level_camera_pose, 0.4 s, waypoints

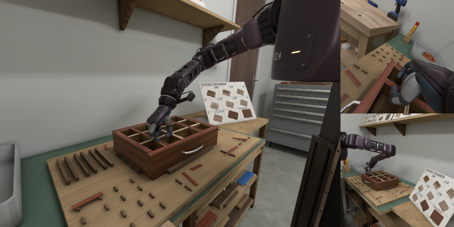R -25 211 471, 12 99 -13, -73 0 -69, 14, tips 14 21 91, 14 58 92, 6 37 62, -9 34 55, -18 33 50. Base. Camera 322, 0 25 97, 100 0 0
R494553368512599487427500431014t500500500i500500500m500500500r500500500l500500500 B500500500

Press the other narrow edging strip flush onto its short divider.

R494558367512599487427500431017t500497500i500502500m500500499
